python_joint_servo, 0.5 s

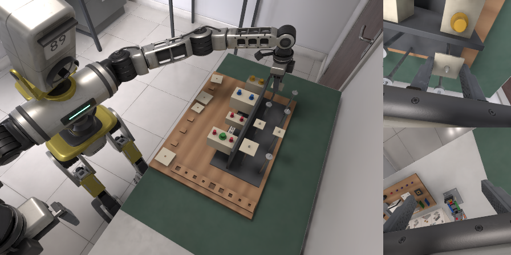R joints 150 36 -125 81 -47 104 -145, 420 -240 370, 0 0 -100, 0 100 0, 110. L joints 103 63 -89 37 86 -93 -12, 477 630 176, 17 4 -98, -24 97 -1, 44. Torso joints 384. Base. Camera 671 -102 877, -37 41 -83, 74 67 0
right.servo_j([2.613, 0.636, -2.178, 1.407, -0.817, 1.818, -2.533])
right.gripper.move(0.110)
left.servo_j([1.804, 1.097, -1.554, 0.644, 1.496, -1.622, -0.215])
left.gripper.move(0.044)
torso.move(0.384)
base.move(0.000, 0.000, 0.000)

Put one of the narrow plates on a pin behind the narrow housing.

left.servo_j([1.803, 1.099, -1.554, 0.650, 1.493, -1.623, -0.216])
left.gripper.move(0.066)
